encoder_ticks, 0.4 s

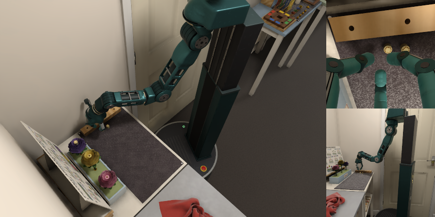R joints -3 19 89 -13 -68 -166, 561 -8 72, 3 -7 -100, -98 19 -4, 22, tips 0 -19 152, 17 10 153, -16 9 153. Torso joints 732. Base. Camera 535 765 1249, -23 -53 -81, -94 34 5
2012,2267,3061,1897,1278,155,22,0,-19,152,17,10,153,-16,9,153,732,0,0,2048

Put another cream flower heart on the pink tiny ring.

2028,2242,3043,1910,1326,134,22,0,-19,153,16,9,153,-17,10,153,732,0,0,2048
